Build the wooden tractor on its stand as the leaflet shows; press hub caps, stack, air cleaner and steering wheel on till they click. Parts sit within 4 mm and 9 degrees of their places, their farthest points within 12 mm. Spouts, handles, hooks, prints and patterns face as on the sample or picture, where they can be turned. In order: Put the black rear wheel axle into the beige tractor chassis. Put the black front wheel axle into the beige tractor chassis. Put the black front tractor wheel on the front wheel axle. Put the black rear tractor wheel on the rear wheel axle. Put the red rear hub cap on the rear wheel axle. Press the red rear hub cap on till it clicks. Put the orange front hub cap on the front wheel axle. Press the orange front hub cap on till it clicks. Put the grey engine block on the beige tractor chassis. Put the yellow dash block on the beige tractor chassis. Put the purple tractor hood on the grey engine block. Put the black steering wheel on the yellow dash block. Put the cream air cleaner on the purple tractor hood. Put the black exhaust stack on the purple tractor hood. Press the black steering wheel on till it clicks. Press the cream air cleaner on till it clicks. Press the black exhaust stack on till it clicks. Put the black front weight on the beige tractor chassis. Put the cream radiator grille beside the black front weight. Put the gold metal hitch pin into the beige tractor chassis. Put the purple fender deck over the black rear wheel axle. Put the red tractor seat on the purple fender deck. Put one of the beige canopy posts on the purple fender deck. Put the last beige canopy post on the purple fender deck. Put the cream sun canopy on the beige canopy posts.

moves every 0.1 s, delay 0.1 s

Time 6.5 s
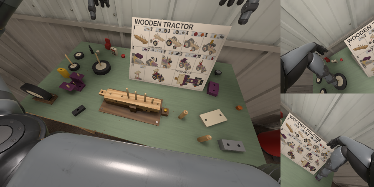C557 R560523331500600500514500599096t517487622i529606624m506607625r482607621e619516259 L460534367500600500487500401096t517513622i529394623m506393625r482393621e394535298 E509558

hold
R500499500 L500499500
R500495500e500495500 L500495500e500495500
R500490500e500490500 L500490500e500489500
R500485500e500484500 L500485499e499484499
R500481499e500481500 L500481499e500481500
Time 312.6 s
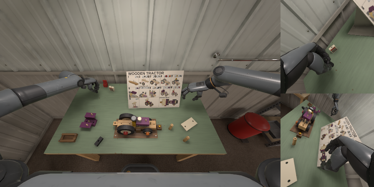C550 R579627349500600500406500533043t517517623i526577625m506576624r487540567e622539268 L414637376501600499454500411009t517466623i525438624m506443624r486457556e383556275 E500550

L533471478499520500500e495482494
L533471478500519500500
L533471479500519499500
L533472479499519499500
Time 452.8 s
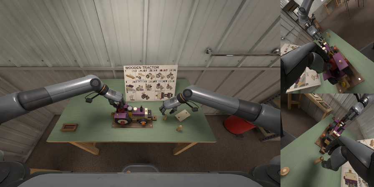C550 R545648333500600498400500498031t517523623i526571625m506570624r487540567e618567272 L464633334504600496400504503002t517463623i524444625m506444624r486457556e384561275 E500550

L500509500
L500506500
hold
hold
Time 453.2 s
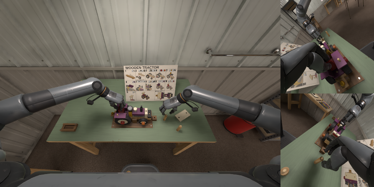C550 R545648333500600498400500498031t517523623i526571625m506570624r487540567e618567272 L464637334504600496400504503002t517463623i524444625m506444624r486457556e384563276 E500550

hold
hold
hold
R500502500 Lt501490497i500506498m500504498
R500504500 L499500499t500501500i500501500m500501500
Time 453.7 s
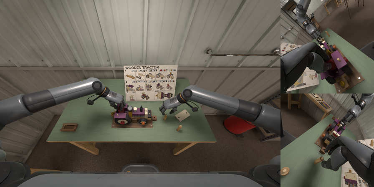C550 R545648333500600498400500498031t517523623i526571625m506570624r487540567e618567272 L464637334504600496400504503003t517463623i524444625m506444624r486457556e384563276 E500550

R500508500 Li500499500m500499500
R500511500t500502500i500497500m500497500 L500501500t500501500i500499500m500498500
R500514500t500503500i500498500m500499500r500500499 Lt500501500i500498500m500497500
R500516500t501509499i500496499m500496499r500500498 L500500500t500502500i500497500m500497500
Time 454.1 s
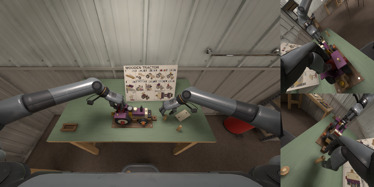C550 R545652333500600498400500498029t517524623i526569625m506569624r487540567e618569272 L464637334504600496400504503007t517465624i524442625m506442624r486457556e384563275 E500550

R500516499t500499500i500499500m500499500r500500499 L500498500t500504500i501494499m500496500r500502504
R500514499t500505499i500496499m500497499 L500495500t500503500i500496499r500503506
R500510500t499498501i500500501m500500501r500500501 L500489500r500502507
R500507500t500504500i500499500m500499500r500500501 L500484499r500501506
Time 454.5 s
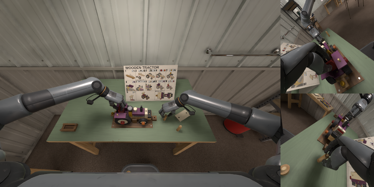C550 R545658333500600498400500498021t517528623i525566624m506566624r487540566e616573272 L464636334504600496400504503015t517469624i525437624m506438624r487459561e384563275 E500550

Rt500498501i500502501m500501501 L500485499r500500504
Ri500501500m500501500 L500488500r500500503
hold
L500498500
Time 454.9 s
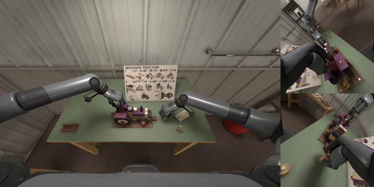C550 R545660333500600498400500498024t517527624i525567625m506567624r487540567e616574273 L464630334504600496400504503015t517469624i525437624m506438624r487460566e383560275 E500550

L500500500
R500500500t500506500i500495500m500495500
hold
Rt500506500i500495500m500495500
Rt500505500i499495500m500495500
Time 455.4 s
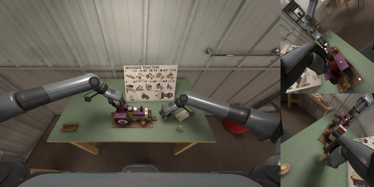C550 R545660333500600498400500498015t517532624i525563625m506563625r487540567e616574273 L464630334504600496400504503015t517469624i525437624m506438624r487460567e383560275 E500550

Rt500500499i500499500m500495500
Rt500500499m500495500
Rm500495500
Rt500504499i500497499m500499499
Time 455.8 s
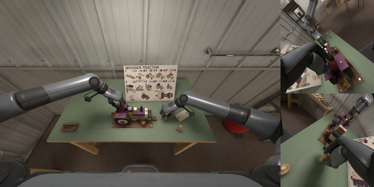C550 R545660333500600498400500498012t517531623i525562625m506557625r487540567e616574273 L464630334504600496400504503015t517469624i525437624m506438624r487460567e383560275 E500550

Rt501511497i499494498m500497498r500500498
Rt502517495i499491497m500495496r500500497
Rt502514496i499492498m500495497r500500497
Rr500500497
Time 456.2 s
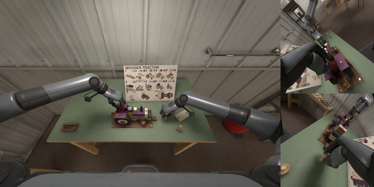C550 R545660333500600498400500498008t517534623i525561625m506556624r487540564e616574273 L464630334504600496400504503015t517469624i525437624m506438624r487460567e383560275 E500550

R500499500r500500497 L496499501
R500497500r500500497 L490497502500498501500
R500492500 L478494505500495501500e493487491
R498487500i499491497r500500497 L465490508501493501500
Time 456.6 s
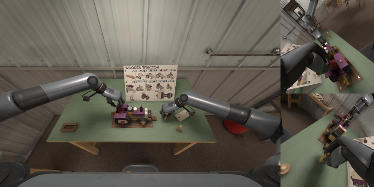C550 R545658333500600498400500498008t517534623i525562625m506556623r487540560e616573272 L459629335503600496400503500015t517469624i525437624m506438624r487460567e382558273 E500550

R494479500 L455489511501492501500
R488469501500499500500 L451490511501491501500
R482459503500498500500m500496499r500501499 L449493511501490501500
R477454504499498500500e500482511 L449496512501489501500
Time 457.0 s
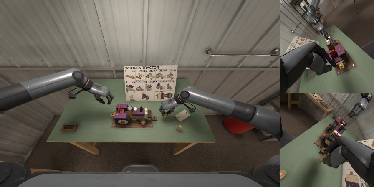C550 R542649333500600498400500497008t517534623i525561625m506556623r487540558e617570273 L442625339502600498401502488015t517469624i525437624m506438624r487460567e378553267 E500550

R476452504499498500500 L450500513501490501500
R476451504500498500500r500501499 L450503513501490501500e497492492
R475452503500498500500 L452505512501490501500
R474454503500498500500r500501499 L458506510500492501500
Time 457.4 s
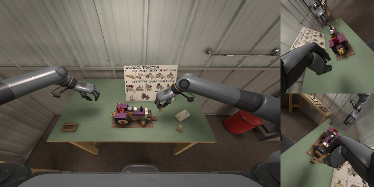C550 R530625335501600498400501494008t517534623i525561625m506556624r487542557e616561279 L418625345501600500404501471015t517469624i525437624m506438624r487460567e376548260 E500550

R472459504500498500500 L467506507500494501500
R469467505500498500500 L479504505500496501500
R464477506500497501500 L488502503501497501500
R460487506500497501500
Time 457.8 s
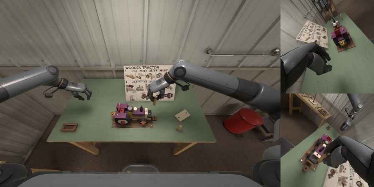C550 R519612336501600498400501491008t517534623i525561625m506556624r486543556e612560285 L408627347501600500406500465015t517469624i525437624m506438624r487460567e376549260 E500550

R455497506500496500500
R451506507500496500500e464508530
R449511508500496500500i499491497e461508528
R448513508500496501500t502515495i499490497m500495498e458509525
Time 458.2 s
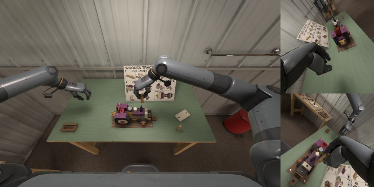C550 R499611339501600498401501485008t517534623i525561625m506556624r486543556e599563297 L407627347500600500407500465015t517469624i525437624m506438624r487460567e376548259 E500550

R448514508501496501500t502517494i499489496m500494497 L500500500
R448514508501496500500t502518494i499488496
R451513507501496500500
R456512506501497501500
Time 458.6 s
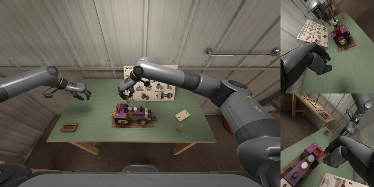C550 R474618342502600498402501478008t516534623i525561625m506556624r486543556e574567308 L407627347500600500406500465015t517469624i525437624m506438624r487460567e376548259 E500550

R467509505501498501500
R478506503
R489503502501499501500
Rt502511497i499491497m500497499
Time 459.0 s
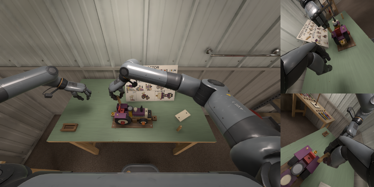C550 R464621344501600498403501476008t516534623i525561625m506556624r486543556e564568310 L407627347500600500406500465015t517469624i525437624m506438624r487460567e376548259 E500550

hold
hold
Rt502512496
hold
hold
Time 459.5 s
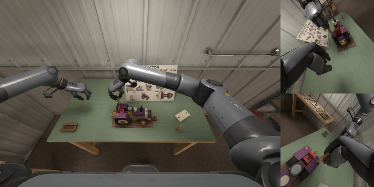C550 R464621344501600499403500476008t516534623i525561625m506556624r486543556e563569310 L407627347500600500406500465015t517469624i525437624m506438624r487460567e376549259 E500550

R500501500
R501502500499500501500
R501503500498500502500
R502504501498500503500
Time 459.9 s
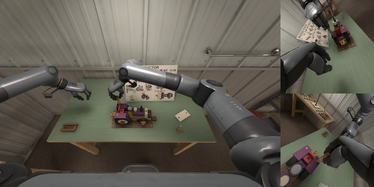C550 R464621344500600498403500476008t516534623i525561625m506556624r486543556e563569310 L407627347500600500406500465015t517469624i525437624m506438624r487460567e376549259 E500550

R501506500499500503500
R501506500499500502500
R500507500
R500507500
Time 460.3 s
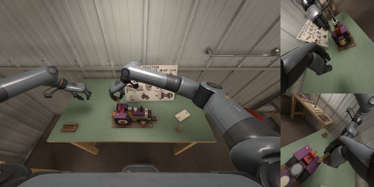C550 R464624344497600496403496476008t516534623i525561625m506556624r486543556e564572309 L407627347500600500406500465015t517469624i525437624m506438624r487460567e376548259 E500550

R500509500
R501510500t503514496i499490497m500496498
R501511500t503515495i499489496m500495498
R501511500t503517494i499488495m500495497
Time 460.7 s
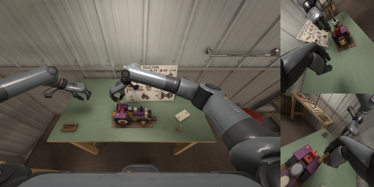C549 R464626344496600496403495476008t517534623i525561625m506556624r486543556e563573309 L407627347500600501406500465015t517469624i525437624m506438624r487460567e376549260 E500550

R501509500m500495498
R501508500i499488496
hold
hold
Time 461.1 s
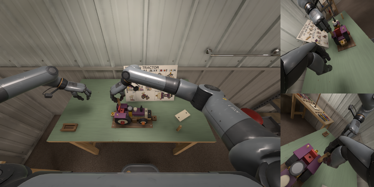C550 R464628344496600496403495476007t517535623i525562624m506556624r486543556e563574308 L407627347500600500406500465015t517469624i525437624m506438624r487460567e376549259 E500550

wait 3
R500504500t501508498i499493498m500498499
R500503500t500501500i500499500m500499500
Rt500499500i500501500m500501500
Rt500499500i500502500m500502500
R501502499t500498500i500502500m500503500
Rt500498500i500502500m500503500
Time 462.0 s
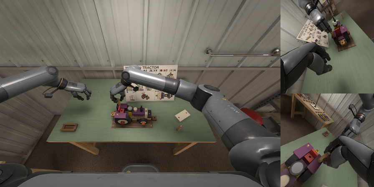C550 R464629344496600496403495476011t516533623i525564625m506557624r486543556e563574308 L407627347500600500406500465015t517469624i525437624m506438624r487460567e376548259 E500550

Rt500495500i500504500m500509500r500499504
R500499500i500502499m500510500r500498506
R500494500m500506501r500498507e502494502
R500488500i500499500m500501501r500499505
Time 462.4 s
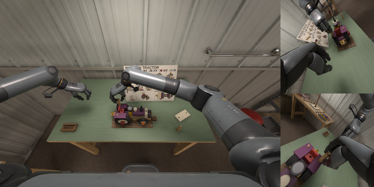C550 R464629344497600496403496476021t516528623i525567625m506565624r487541560e563574308 L407627347500600500406500465015t517469624i525437624m506438624r487460567e376548259 E500550

R500481500r500500504
R500477500t501496501i500503501m500503500
R501478499i500504500
R502482499
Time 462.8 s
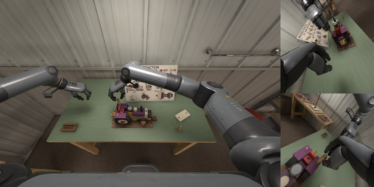C550 R464621344497600496403496475026t517526624i525568625m506569625r487540566e565569309 L407627347500600500406500465015t517469624i525437624m506438624r487460567e376548259 E500550

R506487498500499500500t500498500
R513491496500498500500
R522494494500497500500
R530495491500495500500
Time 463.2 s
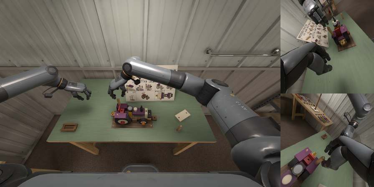C550 R468615343497600496404496474031t517523624i526570625m506570625r487541566e570568309 L407627347500600500406500465015t517469624i525437624m506438624r487460567e376548259 E500550

R539497488500494499500e533497491
R546498485500493499500e538495488
R551499484500492499500
R552500484500491499500
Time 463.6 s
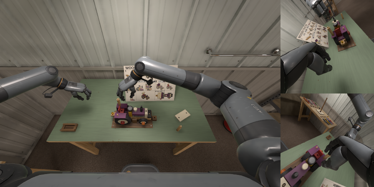C550 R483614339497600496406496466031t517523624i526570625m506570625r487541566e581567306 L407627347500600500406500465015t517469624i525437624m506438624r487460567e376548259 E500550

R553501483500491499500
R553501483500491499500
R554500483500492499500
R553500483499492499500e533488474
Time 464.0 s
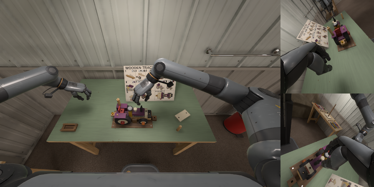C550 R508614331499600497412498453031t517523624i526570625m506570625r487541566e602566293 L407627347500600500406500465015t517469624i525437624m506438624r487460567e376549259 E500550

R553500483499491499500
R554500484500491499500
R553501484500491499500
R553501484500491499500
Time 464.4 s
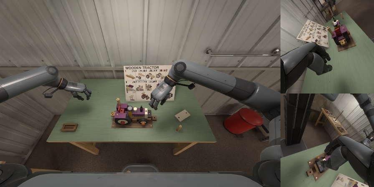C550 R531614324500600498418498443031t517523624i526570625m506570625r487541566e615560281 L407627347500600500406500465015t517469624i525437624m506438624r487460567e376549259 E500550

R553501484500492499500
R551502484500492499500e517478472
R546507485500492499500
R540514488500493499500
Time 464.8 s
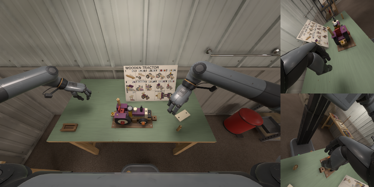C550 R553615318501600498426500433031t517523624i526570625m506570625r487541566e622552269 L407627347500600500406500465015t517469624i525437624m506438624r487460567e376548259 E500550

R531524491500495499500
R523532494500497499500
R513541496
R506548498500499499500
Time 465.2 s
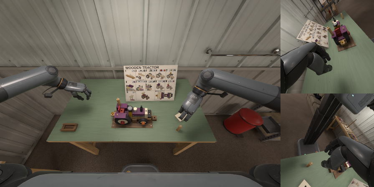C550 R565626314501600499430500429031t517523624i526570625m506570625r487541566e624554265 L407627347500600500406500465015t517469624i525437624m506438624r487460567e376548259 E500550

R502547499
R501541500
R500529500
R500518500500500500500
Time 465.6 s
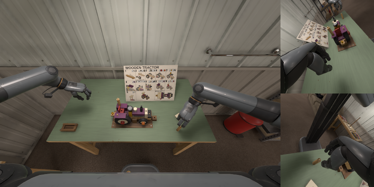C550 R566643314502600498431500428031t517523624i526570625m506570625r487541566e622562266 L407627347500600500406500465015t517469624i525437624m506438624r487460567e376548259 E500550

R500508500
hold
hold
hold
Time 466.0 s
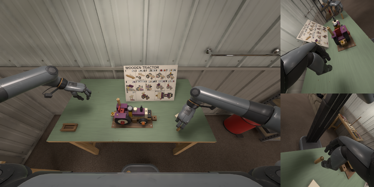C550 R566648314502600498431500428031t517523624i526570625m506570625r487541566e621565267 L407627347500600500406500465015t517469624i525437624m506438624r487460567e376548259 E500550

hold
R500501500
R500504500
R500508499
R500511499501500500500t500503500i500498500m500497500
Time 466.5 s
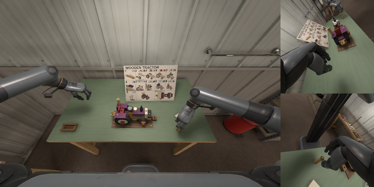C550 R566650314502600498431500428031t517523624i526570625m506570625r487541566e621566267 L407627347500600500406500465015t517469624i525437624m506438624r487460567e376548259 E500550

R500514499t500505499i500499500m500498499
R499516499t501511497i500496499m500496498r500500498
R499516500t500502500i500499500m500499500r500500501e496507504
R500515500t500505499i500497500m500497500r500500499e497505503
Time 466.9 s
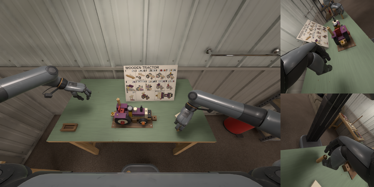C550 R566657313502600499431501428020t518531622i525568624m506567623r487540565e620569268 L407627347500600500406500465015t517469624i525437624m506438624r487460567e376548259 E500550

R500511500t500509498i500495499m500495499r500500497
R500506500t500496501i500500501m500501501r500500501
R501503500i500502501m500503501
Rt500491502
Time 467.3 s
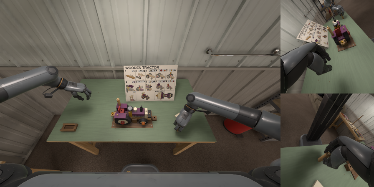C550 R566660313502600499431501428021t517529623i525567625m506566624r487540566e619570268 L407627347500600500406500465015t517469624i525437624m506438624r487460567e376548259 E500550

Rt500497500
Rt500504500i500496500m500497500
Rt500506500i499494500m500495500
Ri499493500m500495500
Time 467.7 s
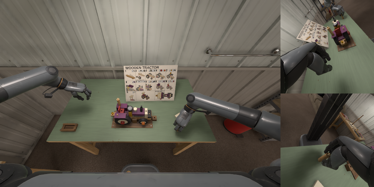C550 R566660313502600499431501428018t517529624i525564625m506565625r487540567e619570268 L407627347500600500406500465015t517469624i525437624m506438624r487460567e376548259 E500550

Rt500505500i499493500m500495500
Rt500502500i500497499m500495500
Rt500500499i500499499m500495500
Rm500495500
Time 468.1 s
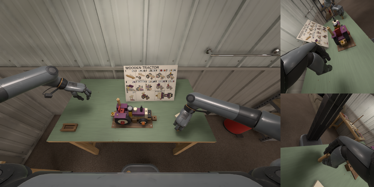C550 R566660313502600499431501428012t517531624i525561625m506559625r487540567e619570268 L407627347500600500406500465015t517469624i525437624m506438624r487460567e376548259 E500550

Rm500495500
Rt500505499i500497499m500499499
Rt501513497i500494498m500497497r500500498
Rt501516496i499493498m500496497r500500497
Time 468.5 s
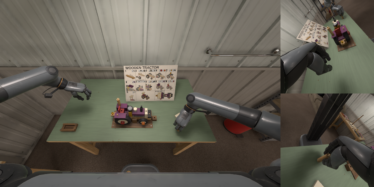C550 R566660313502600499431501428010t517531623i525560624m506556624r487541566e619570268 L407627347500600500406500465015t517469624i525437624m506438624r487460567e376548259 E500550

Rm500495497r500500497
Ri499492497r500500497
Rm500494497r500500497
R500499500i499491497r500500497
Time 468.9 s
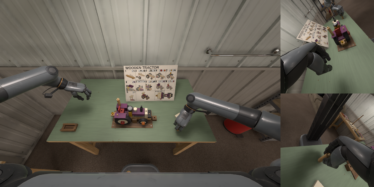C550 R566660313502600499431501428009t516533623i525560624m506556624r487541562e619570268 L407627347500600500406500465015t517469624i525437624m506438624r487460567e376548259 E500550

R500497500r500500497
R500495500t502514495r500500497
R498491500
R495486500t502515495r500501498
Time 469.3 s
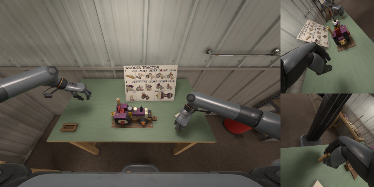C550 R566658313502600499431501428009t517533623i525560625m506556624r487541559e620569268 L407627347500600500406500465015t517469624i525437624m506438624r487460567e376548259 E500550

R484478502500502500500i499490497
R472473504500505500500m500493497r500501499
R462469504500506500500t502515495r500501499
R457467504500506500500t502516495r500501499
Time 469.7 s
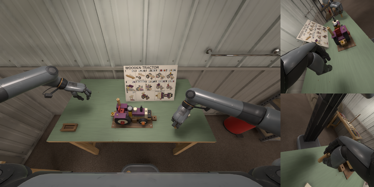C550 R555647314502600499427501432008t517533623i525560625m506556624r487542557e619567270 L407627347500600500406500465015t517469624i525437624m506438624r487460567e376548259 E500550

R456466505500507500500i499489496
R457466505500507501500t502517495m500493497e492497516
R457466505500507501500e491497518
R457467505500507501500t503517494e488499520
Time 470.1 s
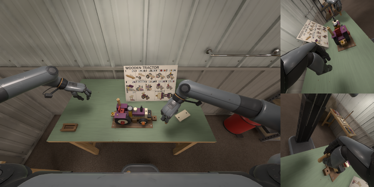C550 R539634316502600499421501439008t517533623i525560625m506556624r486543556e617567274 L407627347500600500406500465015t517469624i525437624m506438624r487460567e376549259 E500550

R456469505500507500500
R455471505500507500500
R453477505500507501500
R452483506500508501500
